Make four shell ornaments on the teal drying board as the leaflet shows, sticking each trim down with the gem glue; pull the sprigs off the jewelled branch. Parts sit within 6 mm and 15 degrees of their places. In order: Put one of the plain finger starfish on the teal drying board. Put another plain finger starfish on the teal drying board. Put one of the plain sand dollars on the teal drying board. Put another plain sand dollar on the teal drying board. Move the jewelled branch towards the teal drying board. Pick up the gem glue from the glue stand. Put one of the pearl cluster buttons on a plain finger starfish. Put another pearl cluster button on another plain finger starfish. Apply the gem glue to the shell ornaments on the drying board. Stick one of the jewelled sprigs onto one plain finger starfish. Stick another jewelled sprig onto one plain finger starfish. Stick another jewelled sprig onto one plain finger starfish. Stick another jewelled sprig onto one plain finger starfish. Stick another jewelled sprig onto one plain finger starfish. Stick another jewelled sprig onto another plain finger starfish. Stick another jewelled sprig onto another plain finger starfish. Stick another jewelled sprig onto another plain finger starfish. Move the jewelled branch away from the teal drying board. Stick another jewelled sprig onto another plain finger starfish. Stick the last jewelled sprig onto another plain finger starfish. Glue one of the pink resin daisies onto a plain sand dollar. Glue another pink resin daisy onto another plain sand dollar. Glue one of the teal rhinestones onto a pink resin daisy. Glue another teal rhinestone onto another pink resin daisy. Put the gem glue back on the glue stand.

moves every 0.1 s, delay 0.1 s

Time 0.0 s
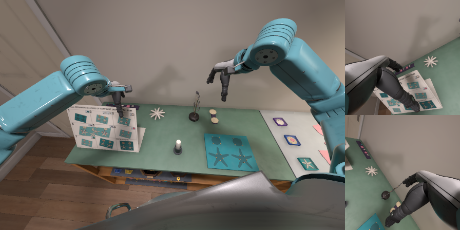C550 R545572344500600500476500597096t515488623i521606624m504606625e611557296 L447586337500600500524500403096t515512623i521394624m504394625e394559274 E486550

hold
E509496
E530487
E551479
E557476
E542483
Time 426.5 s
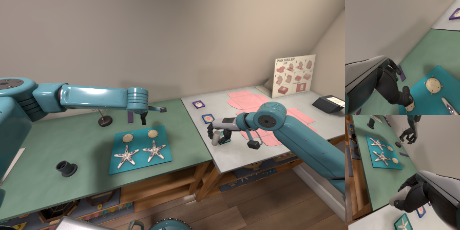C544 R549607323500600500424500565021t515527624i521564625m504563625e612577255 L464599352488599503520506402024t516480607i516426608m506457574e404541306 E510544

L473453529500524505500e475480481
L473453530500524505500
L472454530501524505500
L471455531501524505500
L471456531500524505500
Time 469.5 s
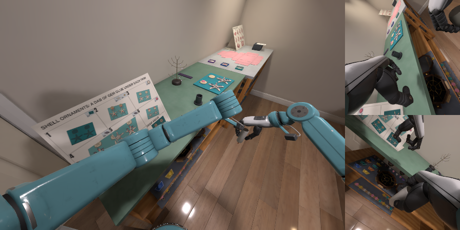C544 R586614332492600495425497566021t515527624i521564625m504563625e614576250 L535599341471595508472500404025t516481606i516426608m506457574e475575293 E510544

R500498499
hold
R500502501500500500500
L500500500
L500493501
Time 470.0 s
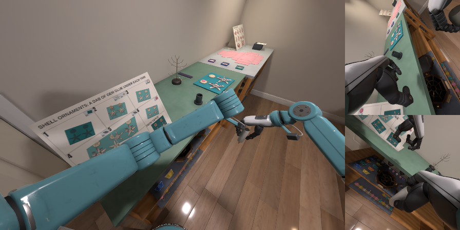C544 R586613331492600495425497566021t515527624i521563625m504563625e613577250 L535598341471595508472500404025t516481606i516426608m506457574e477577292 E510544

L499485504e498487510
L498474508e495474519
L496463511e493464523
L496452513e493453523
L496444515500501500500e493443521
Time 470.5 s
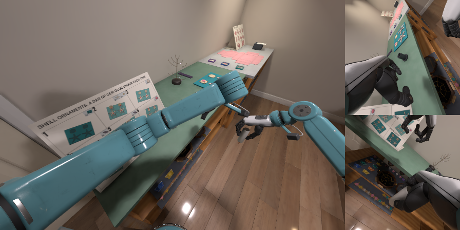C544 R586613331492600495425497566021t515527624i521563625m504563625e613577250 L534585344471595509472500404025t516481606i516426608m506457574e475567299 E510544

L495439517500502500500e493438516
L494438517e494437509
L491439517499502500500e492438503
L487440517e490439498
L479443516500502499500e482443497
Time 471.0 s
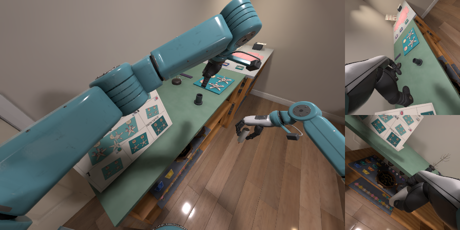C544 R586613332492600495425497566021t515527624i521563625m504563625e613577251 L530552354470595509469499405025t516481606i516426608m506457574e472534306 E510544

Re501499500 L470446515500502499500e475451497
L459454514500502499500e466460498
L451464512500502500500e458474502
L443475509500502500500e449488506
L439485506500502500500e444498507
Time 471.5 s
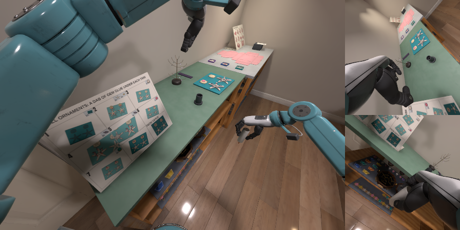C544 R586613331492600495425497566021t515527624i521563625m504563625e614577251 L510528361471595511465500406025t516481606i516426608m506457574e457510305 E510544

R500499500 L437493504500502500500e440504504
L436499502499502500500
L436503502499502500500
L436504502500502500500
L436503501
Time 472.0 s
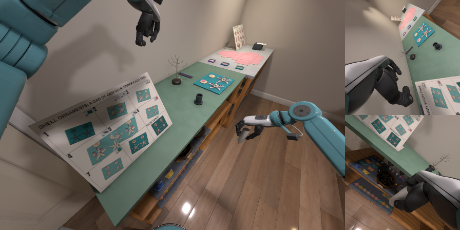C544 R586613331492600495425497566021t515527624i521563625m504563625e614577250 L476526364472595512462501408025t516481606i516426608m506457574e426513307 E510544

L436503501499501501500e453510484
L437503501499502501500
L437503501499502500500
L436504501500502500500
L436505501500502500500
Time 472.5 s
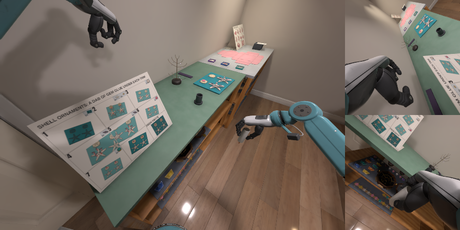C544 R586613331492600495425497566021t515527624i521563625m504563625e614577250 L438527364472595513458500409025t516481606i516426608m506457574e396521296 E510544

L437509502500502500500
L439516502
L442525501500501501500
L446533500500502501500
L454542500500502500500
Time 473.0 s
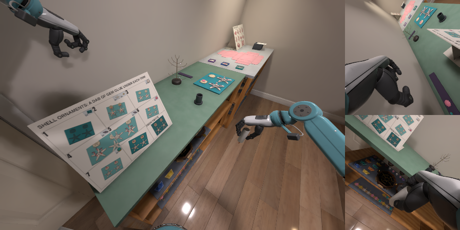C544 R586613331492600495425497566021t515527624i521563625m504563625e614577250 L408536365472595514455500411025t516481606i516426608m506457574e384528287 E510544

L462549500500501500500
L472556500500501500500
L479560500500501500500
L486562499500501500500
L491563499
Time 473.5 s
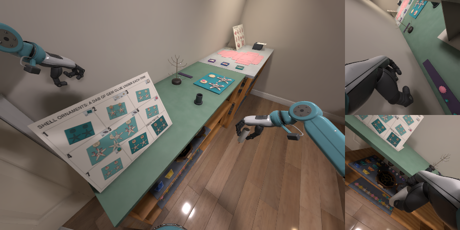C544 R586613331492600495425497566021t515527624i521563625m504563625e614577250 L391565366473595514453500412025t516481606i516426608m506457574e373538274 E510544

L493563499
L494563499e497506493
L495559499
L495553499
L496546499
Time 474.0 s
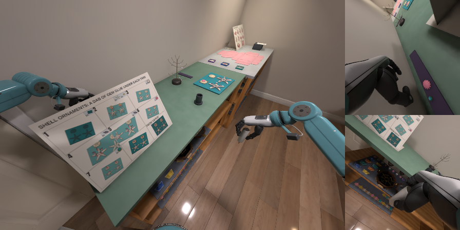C544 R586613331492600495425497566021t515527624i521563625m504563625e614577251 L388598365473595514453500412025t516481606i516426608m506457574e371544269 E510544

L497538500
L499528500
L500519500
L500511500
L500505500
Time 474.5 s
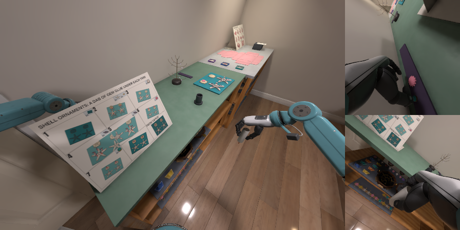C544 R586613331492600495425497566021t515527624i521563625m504563625e614577250 L387615365473595514453500412025t516481606i516426608m506457574e372548271 E510544

L500502500
hold
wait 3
L499501500
L499503500
L500505500
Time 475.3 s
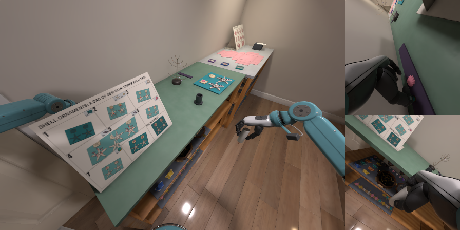C544 R586613331492600495425497566021t515527624i521563625m504563625e614577250 L387616365473595515453500412025t516481606i516426608m506457574e372548271 E510544

L500505500
L499505499500500501500
L499505499
L500506500
L500506500
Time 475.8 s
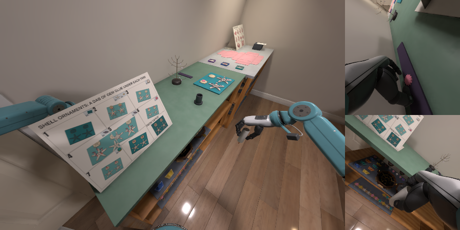C544 R586613331492600495425497566021t515527624i521563625m504563625e614577251 L387618365472595515452500412025t516481606i516426608m506457574e373549271 E510544

L500505500
L500504500
L500505500
L500506500
L500506500
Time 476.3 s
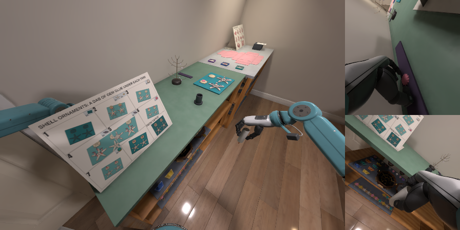C544 R586613331492600495425497566021t515527624i521563625m504563625e614577251 L387622365472595514452500412025t516481606i516426608m506457574e373550272 E510544

L500505500
L500500500
hold
hold
hold
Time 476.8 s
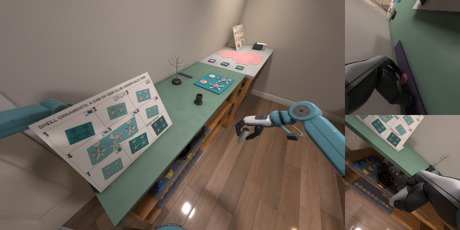C544 R586613331492600495425497566021t515527624i521563625m504563625e614577251 L387622365472595515453500412025t516481606i516426607m506457574e373550272 E510544

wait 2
Lt500499500i500501501
L499500499t501496500i501505500
hold
Li500505500
Lt500497500i500505500
Lt500497500i500505500
Lt500497500i501505500
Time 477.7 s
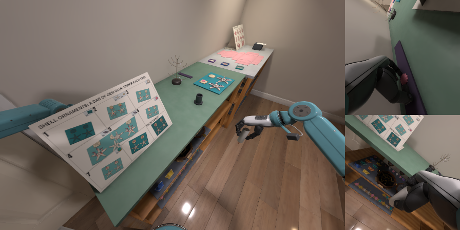C544 R586613331492600495425497566021t515527624i521563625m504563625e614577251 L386622365472595515453500412016t517476606i517433607m506457574e373550272 E510544

Lt500497500i500505500
L500501500t500501500i500501500
L500502500t500499499i500502499m500500497
Lt500498498
L500502500t501496499i501504499m500500497
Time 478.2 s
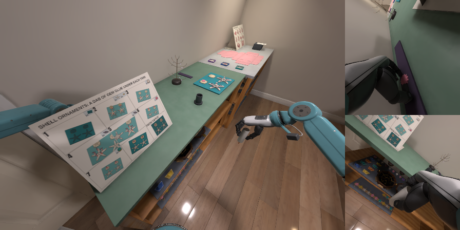C544 R586613331492600495425497566021t515527624i521563625m504563625e614577251 L386622365472595515453500412014t517475606i518435607m506456573e373550272 E510544

Lt500496499m500500497
Lm500500497
Lm500500497
Lm500500497
hold
Lm500500497
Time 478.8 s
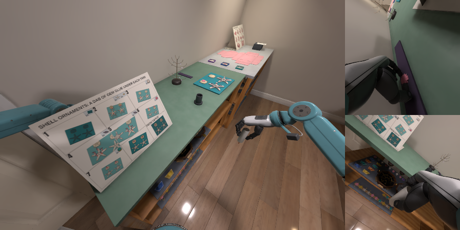C544 R586613331492600495425497566021t515527624i521563625m504563625e614577251 L386622365472595515453500412013t518474607i518435608m506456567e373550272 E510544

hold
L500500500
L500498500
L500496500
L500492501
L501489501
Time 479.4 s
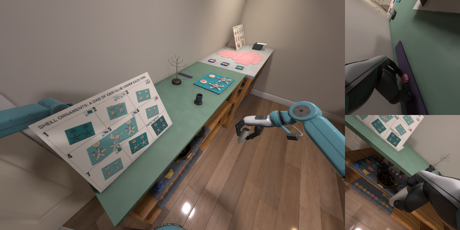C544 R586613331492600495425497566021t515527624i521563625m504563625e614577250 L386621365472595514453500412013t518473607i518435608m506456565e373550271 E510544

L503484503
L506477506
L512470512
L519463519
L524457523
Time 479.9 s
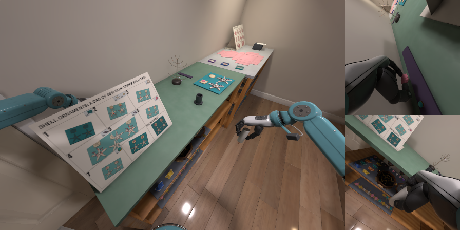C544 R586613331492600495425497566021t515527624i521563625m504563625e614577251 L392606370472595515452500412013t518473607i518435608m506456565e374548274 E510544

L526452525
L522448523
L516444517
L513445508e509484513
L512450499e504483505
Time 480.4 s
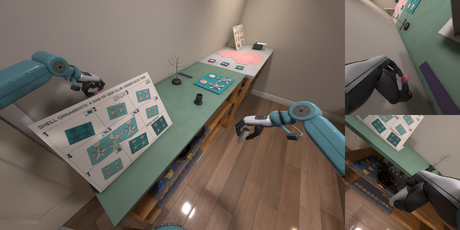C544 R586613331492600495425497566021t515527624i521563625m504563625e614577250 L402581380472595515453500412013t517473607i518434608m506456565e380545284 E510544

L514461491
L517472486
L516482486
L513489488
L508495493
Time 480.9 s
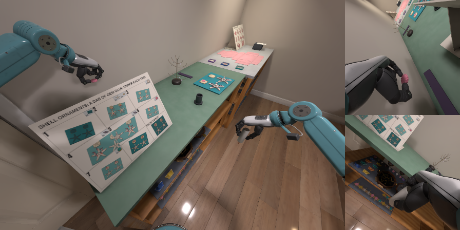C544 R586613331492600495425497566021t515527624i521563625m504563625e614577251 L410564374472595515453500412013t517473607i518435608m506456565e380539285 E510544

L503498497
hold
hold
hold
R500496500e498498500 L500496500e501500500
R500488500e495493500 L500488499e503499501
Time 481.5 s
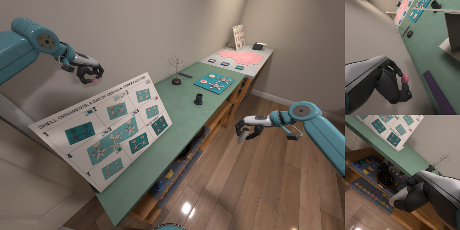C544 R586613331492600495425497566021t515527624i521563625m504563625e614577251 L411563373472595515453500412013t517473607i518435608m506456565e380539284 E510544

R500479499501500500500e493486500 L500480499501500500500e505496502
R500474499e492481500 L500475499e507492503
R500474500e492479501 L500474499e509490503
R500478501e492480501 L500478500e508489503
R500481500e492481501 L500481501e508489502
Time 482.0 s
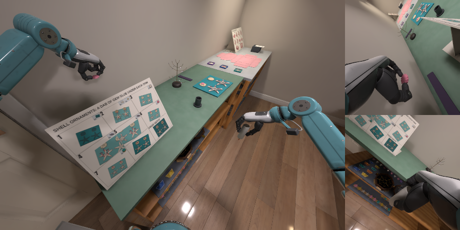C544 R587611336492600496425497566021t515527624i521563625m504563625e611579255 L412561377472595516453501412013t517473607i518435608m506456565e384545290 E510544

R500482500e492481501 L500483501e509489502
R499486500e491482501 L500487501499500500500e508491501
R500495500499500500500e492490501 L501495501e508498502
R500501500 Le504503501
L500502501
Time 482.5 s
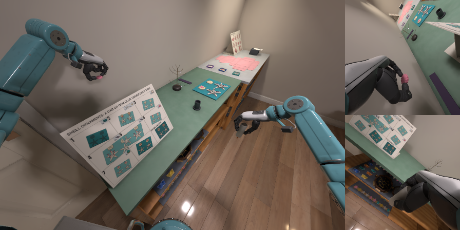C544 R587614340492600495425497566021t515527624i521563625m504563625e607580259 L412564381473595515453500412013t517473607i518435608m506456565e389550295 E510544

hold
hold
Lt500499499i501506497m500499500
B502498500
B506495501
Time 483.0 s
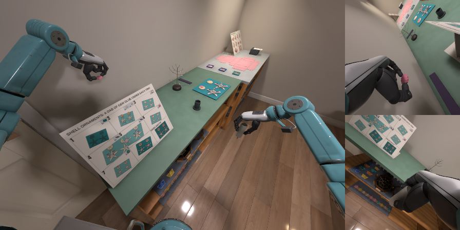C544 R587614339492600495425497566021t515527624i521564625m504563625e607580259 L412564381472595515453500412013t518473607i518435608m506456565e390551295 E510544

B511492502
B516489503
B520485504
B525481505
B529478506
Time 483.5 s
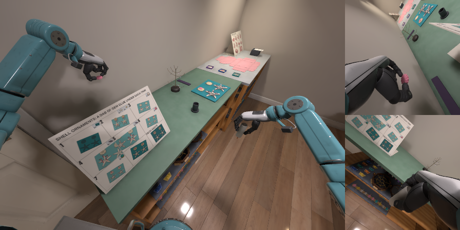C544 R587614339492600495425497566021t515527624i521564625m504563625e606580258 L412564381473595515453500412013t518473607i518435608m506456565e389551294 E510544

B533476507
B536473507
B540471508
B543468508
B546466509
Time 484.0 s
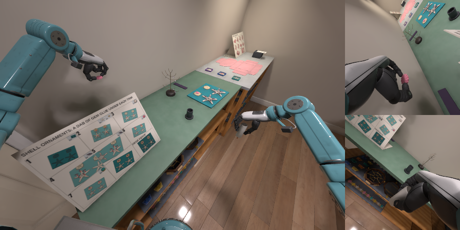C544 R587614339492600495425497566021t515527624i521564625m504563625e605580257 L412564381473595515453500412013t518473607i518435608m506456565e388551293 E510544

B549464510
B551462510
B553461510
B555460511
B556459511
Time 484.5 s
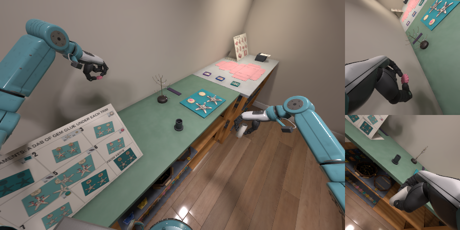C544 R587614339492600495425497566021t515527624i521564625m504563625e607580259 L412564381472595515453500412013t518473607i518435608m506456565e390551295 E510544

B556458511
B557458511
B557458511
B557459511
L500500500 B556459511
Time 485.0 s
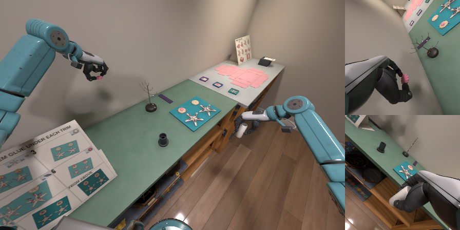C544 R587614339492600495425497566021t515527624i521564625m504563625e604580256 L412564381472595515453500412013t518473607i518435608m506456565e387550292 E510544

B555460511
B553461510
B551462510
B549463510
B547465509
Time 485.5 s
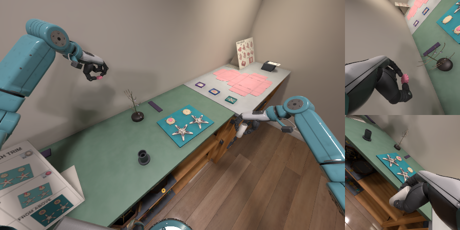C544 R587614339492600495425497566021t515527624i521564625m504563625e605580256 L412564381472595515453500412013t518473607i518435608m506456565e387550293 E510544

B544468508
B541470508
B537473508
B533475507
B529478506
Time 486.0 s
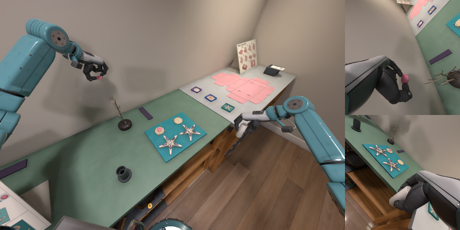C544 R587614339492600495425497566021t515527624i521564625m504563625e605580257 L412564381472595515453500412013t518473607i518435608m506456565e388550293 E510544

B525481505
B521485504
B517488503
B512491502
B507494501
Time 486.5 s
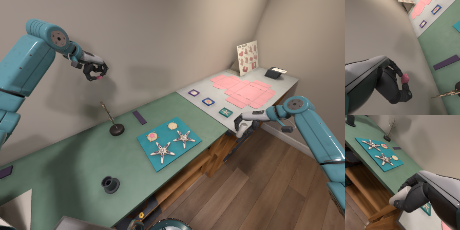C544 R587614339492600495425497566021t515527624i521564625m504563625e607580259 L412564381472595515453500412013t518473607i518435608m506456565e389550294 E510544

hold
hold
hold
Lt498498499
hold
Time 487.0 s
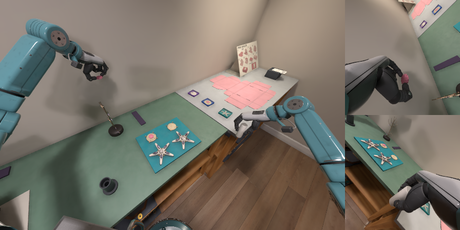C544 R587614339492600495425497566021t515527624i521564625m504563625e607580259 L412564381472595515453500412013t518473607i518435608m506456565e390550295 E510544

hold
hold
R493500502500501500500
R485499505500502500500
R476499507500504500500
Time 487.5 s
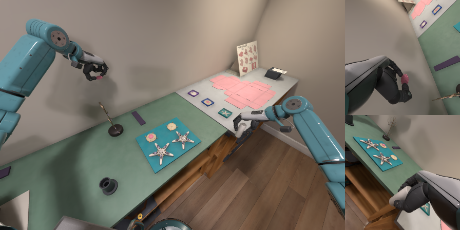C544 R585614340492600495425497567021t515527624i521564625m504563625e607580259 L412564381472595515453500412013t517473607i518435608m506456565e389550295 E510544

R469499510500506500500
R461499512500507500500
R455498514500508500500
R451498515501508500500
R450498515501508500500
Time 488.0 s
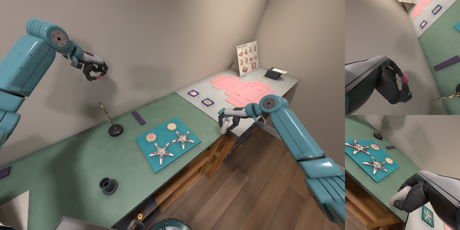C544 R566613346491600496434498575021t515527624i521564625m504563625e600583263 L412564381472595515453500412013t517473607i518435608m506456565e390550295 E510544

R451498515500508500500
R451498515500509500500
R451498515501509500500
R451498515501508500500
R451499515500508500500
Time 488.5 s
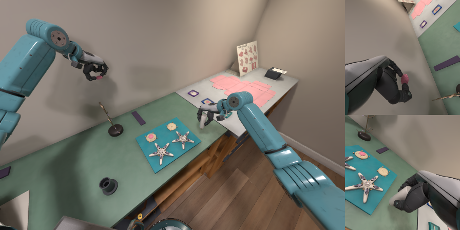C544 R539613355491600497447497585021t515527624i521564625m504563625e585585272 L412564381472595515453500412013t517473607i518435608m506456565e390550295 E510544

R451498515500509500500
R451498515501509500500
R452498514501508500500
R455500513501507500500e468484513
R460501512501507500500e475479513
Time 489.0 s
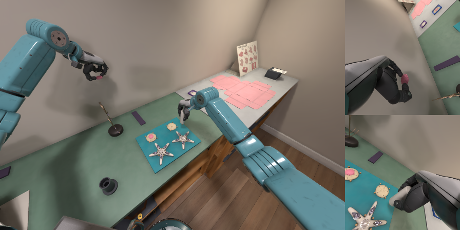C544 R513612363491600499460498592021t515527624i521564625m504563625e565581281 L412564381472595515453500412013t517473607i518435608m506456565e390550295 E510544

R469505510501506500500e479481510
R477509507500504500500e482486507
R487512504e489493503
R495511502e497498501
R500508501e502499500
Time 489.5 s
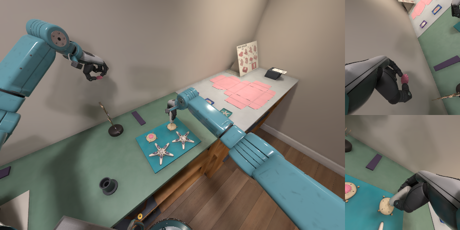C544 R500617367491600499467498595021t515527624i521563625m504563625e554572285 L412564381472595515453500412013t517473607i518435608m506456565e390550295 E510544

R500504500e503499501
Re502499500
hold
R501500500
hold
hold
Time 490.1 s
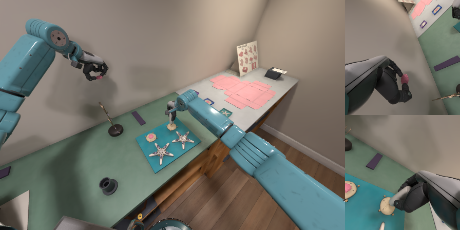C544 R500618368491600500467497594021t515527624i521563625m504563625e554572286 L412564381472595515453500412013t517473607i518435608m506456565e390550295 E510544

hold
R500501500501500500500
R500503500502500500500
R500504500e504500500
R500504500e504497501
R500504501e502497501
